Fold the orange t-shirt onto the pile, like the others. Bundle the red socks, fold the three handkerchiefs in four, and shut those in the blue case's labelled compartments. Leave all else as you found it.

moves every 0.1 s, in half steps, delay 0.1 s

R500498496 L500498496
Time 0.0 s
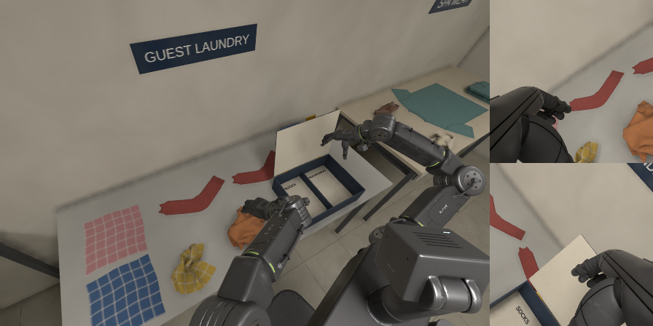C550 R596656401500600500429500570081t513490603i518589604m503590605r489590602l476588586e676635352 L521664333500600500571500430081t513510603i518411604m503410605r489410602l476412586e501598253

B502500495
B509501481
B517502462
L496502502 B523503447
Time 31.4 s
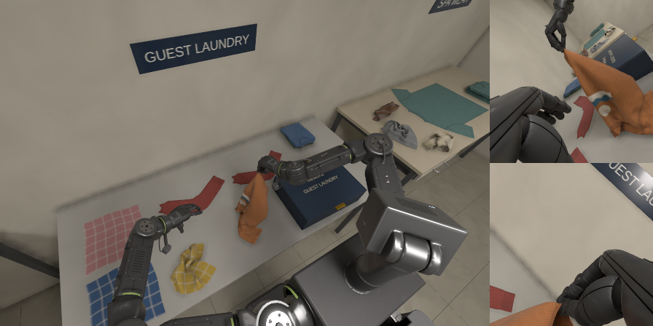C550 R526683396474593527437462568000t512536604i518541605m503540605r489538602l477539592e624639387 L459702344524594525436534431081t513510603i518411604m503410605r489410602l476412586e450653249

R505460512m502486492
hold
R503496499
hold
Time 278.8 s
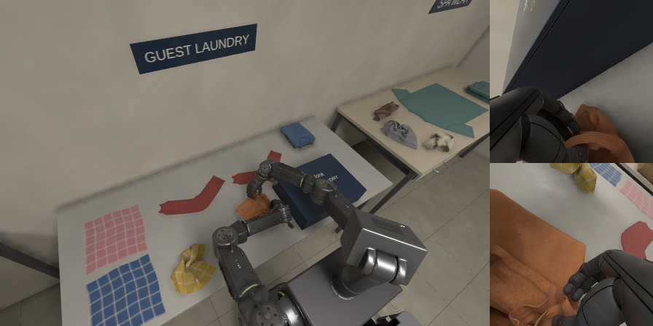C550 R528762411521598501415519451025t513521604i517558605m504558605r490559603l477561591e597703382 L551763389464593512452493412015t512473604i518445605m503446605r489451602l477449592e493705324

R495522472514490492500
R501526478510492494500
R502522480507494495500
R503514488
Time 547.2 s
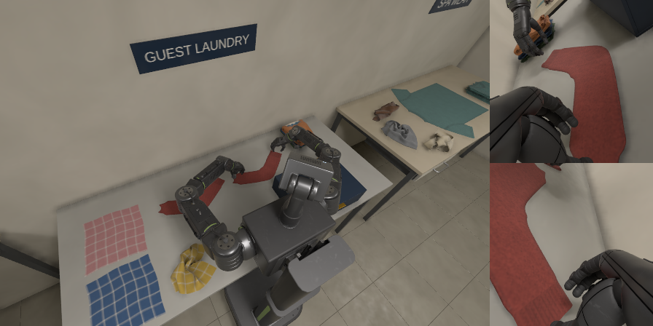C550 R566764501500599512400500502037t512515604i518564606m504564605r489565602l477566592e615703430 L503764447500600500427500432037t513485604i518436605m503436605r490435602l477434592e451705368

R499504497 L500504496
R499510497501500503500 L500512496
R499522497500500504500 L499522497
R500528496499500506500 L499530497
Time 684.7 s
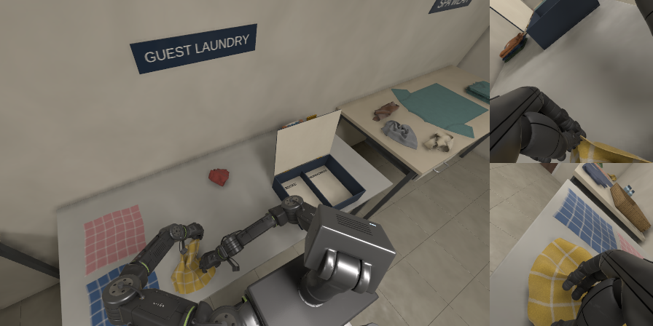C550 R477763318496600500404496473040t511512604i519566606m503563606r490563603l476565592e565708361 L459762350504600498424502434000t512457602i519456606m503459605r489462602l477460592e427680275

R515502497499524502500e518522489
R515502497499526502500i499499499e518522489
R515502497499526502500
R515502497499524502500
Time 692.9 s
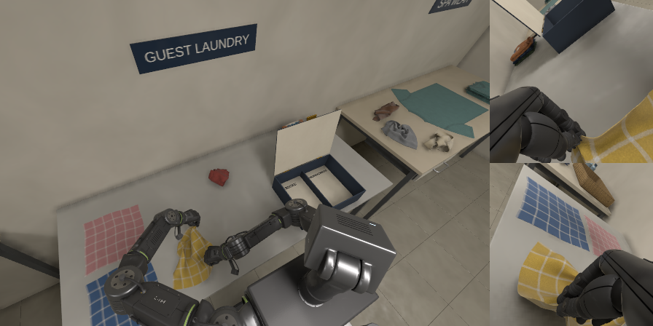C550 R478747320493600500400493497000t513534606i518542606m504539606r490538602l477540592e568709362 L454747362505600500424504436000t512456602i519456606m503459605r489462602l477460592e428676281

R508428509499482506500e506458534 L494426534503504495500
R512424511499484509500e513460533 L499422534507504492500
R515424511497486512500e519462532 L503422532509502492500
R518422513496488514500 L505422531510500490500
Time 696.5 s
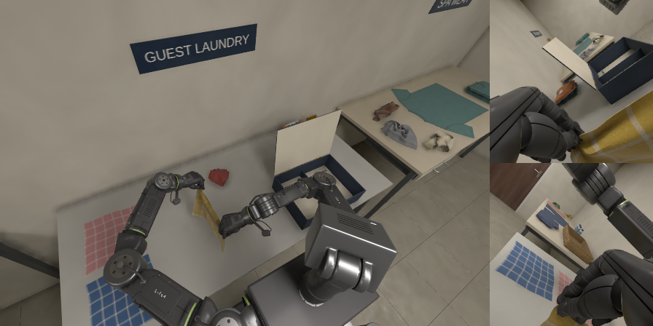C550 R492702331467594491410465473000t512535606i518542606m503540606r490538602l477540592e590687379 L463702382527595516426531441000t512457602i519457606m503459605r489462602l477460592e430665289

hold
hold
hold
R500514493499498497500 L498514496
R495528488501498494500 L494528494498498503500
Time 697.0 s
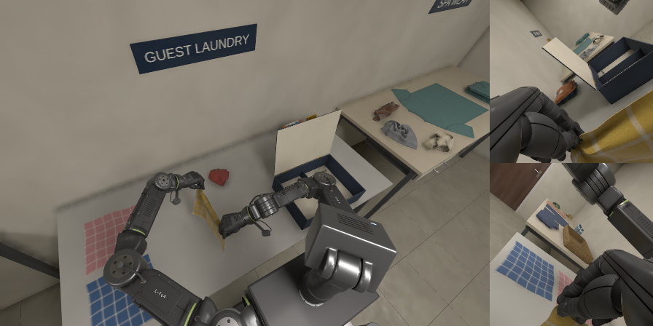C550 R492702331467594491410465473000t512535606i518542606m503540606r490538602l477540592e590687379 L463702382527595516426531441000t512457602i519457606m503459605r489462602l477460592e430665289

R488542484503500490500 L488542489497498505500
R483548481504500489500 L483548486496500507500e500512500
R476552477503500490500 L476552481495500509500e499510495
R470554476503500490500 L470552480495500509500e499510495
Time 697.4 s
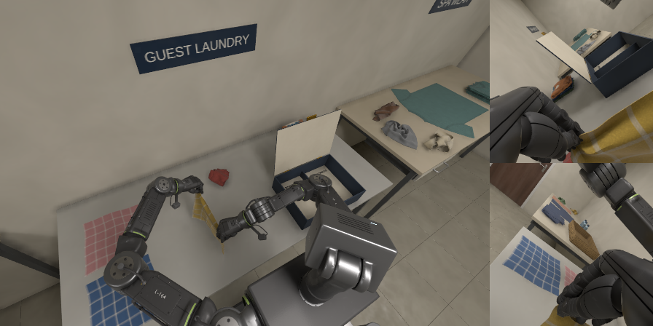C550 R490709329472596492409471472000t512535606i518542606m503540607r490538602l477540592e586689378 L461709380524596514425528440000t512457602i519457606m503459605r489462602l477460592e430667288

R467552474502500489500 L465550480495500509500
R462550473503500490500 L464550479493500508500
R460550472503500490500 L462550478493500508500
R460550472503500490500 L460550477493498508500
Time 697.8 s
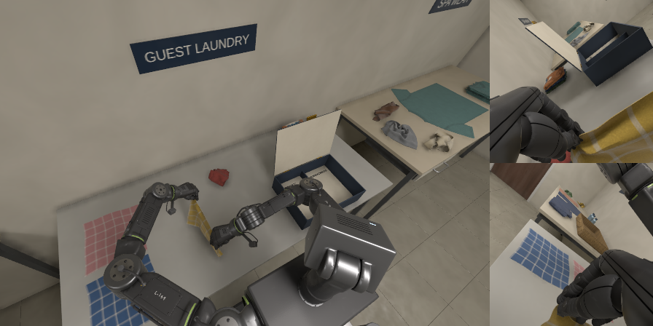C550 R483718325477597494407476472000t512535606i518542606m503540607r490538602l477540592e578693375 L455718377520597511424522439000t512456602i519456606m503459605r489462602l477460592e430668287

R461550471503500490500 L458548476495500509500
R461548471502500492500 L458548476496500507500
R461548471502500492500 L460548477496500507500
R460548472502500492500 L460548477496500507500
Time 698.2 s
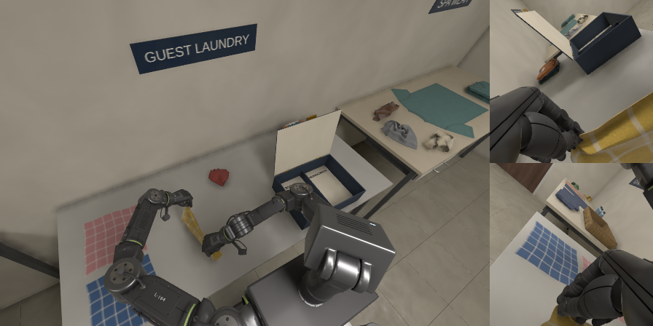C550 R475727321483599495406483471000t512535606i519543606m503540607r490538602l477540592e567697370 L447727372516598508423517438000t512456602i519456606m503459605r489462602l477460592e429673285

R460550472503500490500e448510470 L463550476495500509500
R463550472503500490500e449508468 L462550478494500510500
R467552474503502490500e454508468 L465552480494498510500
R472552477503502490500 L471552483494498510500
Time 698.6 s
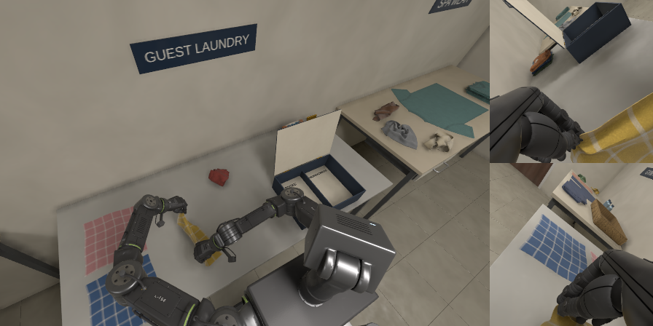C550 R468736317489599497405489471000t512535606i519543606m503541607r490538602l477540592e559698365 L440736368511599504423512438000t512456602i519456606m503459605r489462602l477460592e430675284

R482554483503500490500 L482554487493500508500
R493556489502500492500 L494554494493500508500
R508556498502500492500 L509554505495500509500e516518528
R520556505502500492500 L519554511495500509500e519516532
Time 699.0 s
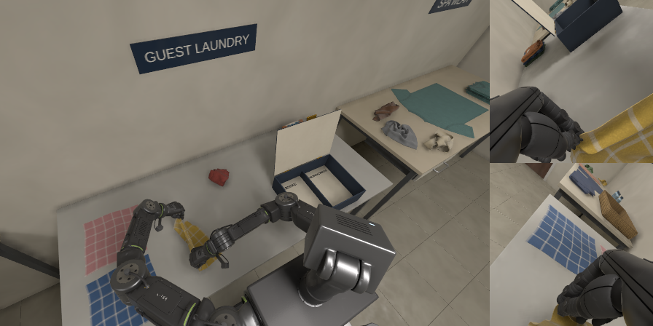C550 R465744315494600499404494471000t512536606i519543606m503541607r490538602l477540592e555700362 L437744367508600501422507437000t512456602i519456606m503459605r489462602l477460592e431678286

R531552514 L531550518496500507500
R539550516501500494500 L539546520496500507500
R546544520501500494500 L544542523
R551542520 L548540525499500506500
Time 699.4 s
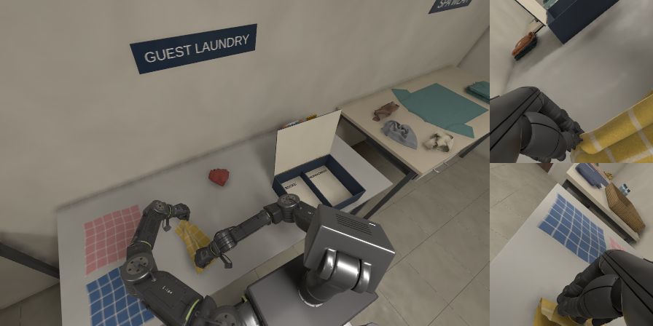C550 R470753318498600500404498471000t512536606i519543606m503541607r490538602l477540592e558703361 L442753370505600498422502437000t512456602i519456606m503459605r489462602l477460592e434681291

R551538520 L548538525
R549534519501500498500 L546532524
R545530519 L543528522
R538526515 L537522519
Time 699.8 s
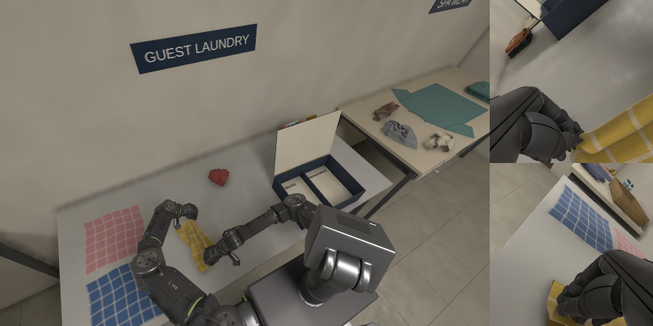C550 R479760323499600501404499471000t512536606i519543606m503541607r490538602l477540592e568706364 L451760375503600497422501437000t512456602i519456606m503459605r489462602l477460592e439686297

R526518508 L523514511
R515508502
hold
hold
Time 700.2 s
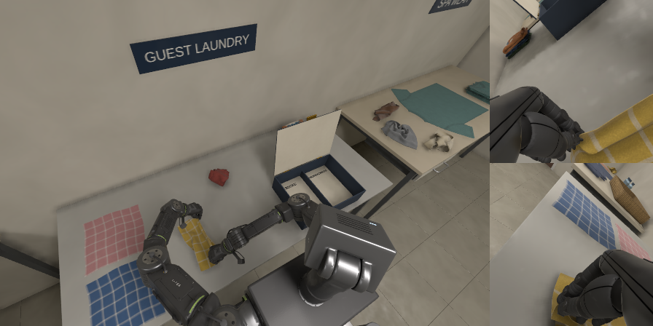C550 R482762325499600501404499471000t512536606i519543606m503541607r490538602l477540592e570707365 L454762376503600497422501437000t512456602i519456606m503459605r489462602l477460592e440687298

hold
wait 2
R496492495500498500500 L489490498500498500500
R489482496500494500500 L476482493502494501500
R480472498499490502500 L464470491503490499500
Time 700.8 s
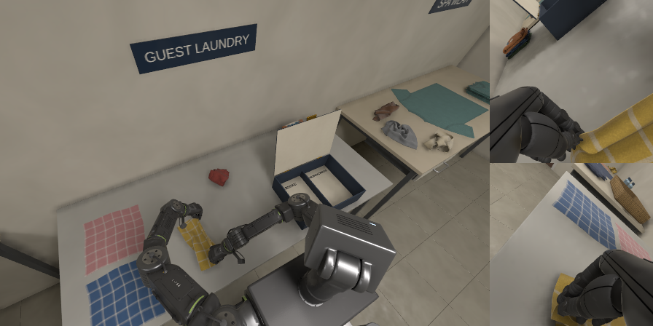C550 R482762325499600501404500471000t512536606i519543606m503541607r490538602l477540592e570707365 L454762376503600497422501437000t512456602i519456606m503459605r489462602l477460592e440687298

R478468499499488502500 L456466488503488499500e481478482
R476464502498488503500 L451460488503486499500
R474460501498486503500 L447458488503486499500
R473458503498486503500e472464509 L445458487503486499500
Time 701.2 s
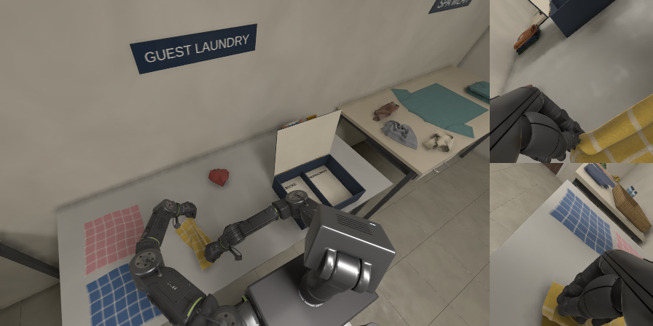C550 R477756325498600500407498464000t512536606i519543606m503541607r490538602l477540592e566701367 L445756374504600499427502431000t512456602i519456606m503459605r489462602l477460592e436682293

R472458500498486503500 L445458487504486498500
R473460498498486503500 L447460483504486498500
R473464494498486503500 L448462479504486498500
R476470486499486502500 L451468469501486498500
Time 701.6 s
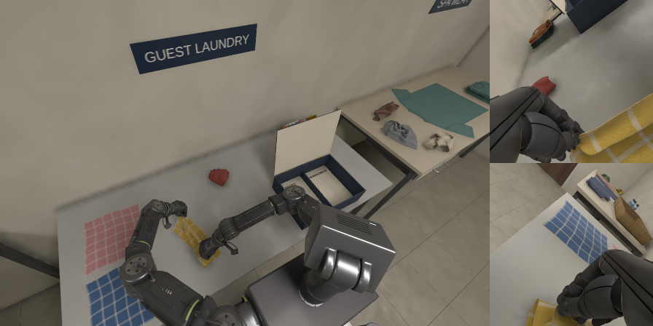C550 R473749326496600499410496457000t512536606i519543606m503541607r490538602l477540592e562697368 L437750373506600501432505426000t512456602i519456606m503459605r489462602l477460592e433680290

R477476475500486500500 L453474461500486500500
R480482467500486500500 L456480452500486500500
R480486463500488500500 L459484446500486500500e479482449
R483490462500488500500 L462488446500488500500
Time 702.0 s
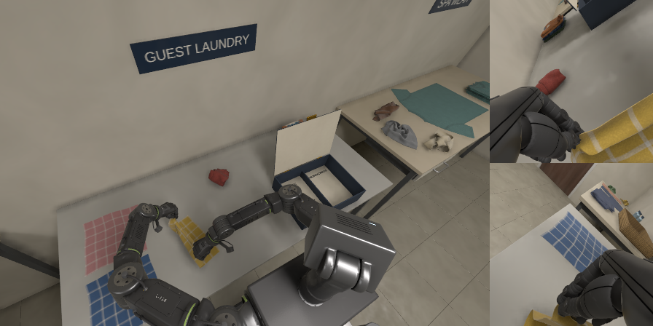C550 R467744322495600498414495449000t512536605i519543606m503541607r490538602l477540592e556694366 L428744366507600502439506421000t512456602i519456606m503459605r489462602l477460592e428677279

R484492463500488500500 L465490449499488502500
R487492467500490500500 L469490454499490502500
R489494471500492500500 L474492462499492502500
R494496478 L483494474500494500500
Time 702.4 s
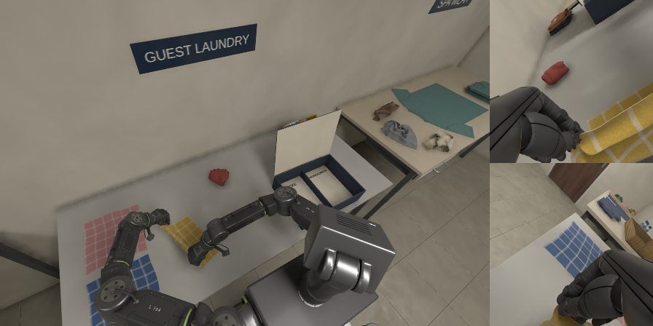C550 R464743317495600498418495443000t512536605i519543606m503541607r490538602l477540592e551693363 L421743357506600503445505417000t512456602i519456606m503459605r489462602l477460592e425675271

hold
hold
hold
hold
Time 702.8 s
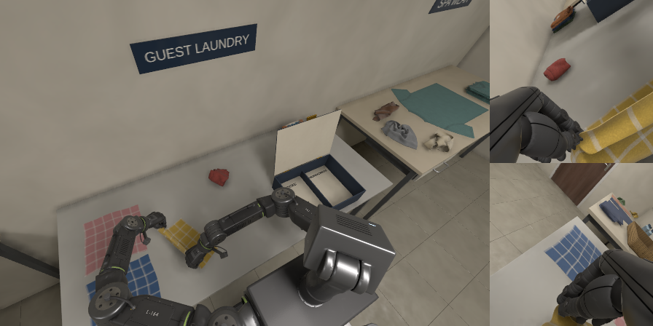C550 R463742315495600498418495442000t512536605i519543606m503541607r490538602l477540592e550693362 L419743355506600503446506416000t512456602i519456606m503459605r489462602l477460592e425675270

R510502503501500498500 L506500506499500502500
R517504510502500497500 L514502512498500503500
R526506520503500495500 L524504526495500504500
R532510528504500493500 L532508532494500506500
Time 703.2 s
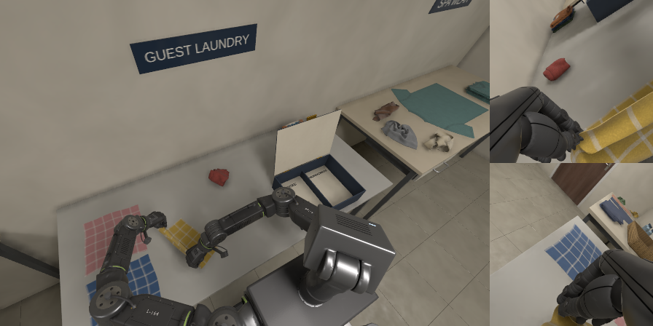C550 R464743316496600498418496442000t512536605i519543606m503541607r490538602l477540592e552693364 L421743356506600502446505416000t512456602i519456606m503459605r489462602l477460592e425675272

R537514533504500493500 L535512536
R538520534 L535518536495500504500
R537524533e529502517 L533522535e514508543
R535528532 L534526533e516510544
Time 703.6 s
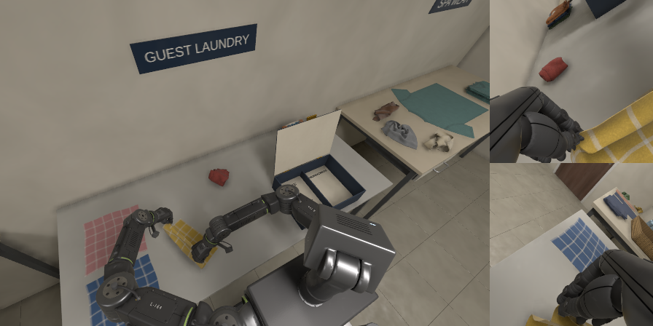C550 R470745323498600500418499442000t512536605i519543606m503541607r490538602l477540592e557693367 L426745362504600499446501416000t512456602i519456606m503459605r489462602l477460592e427676279

R534530529 L532528532
R534532529 L530530531
R532536528 L530532529
R532538525 L528534528
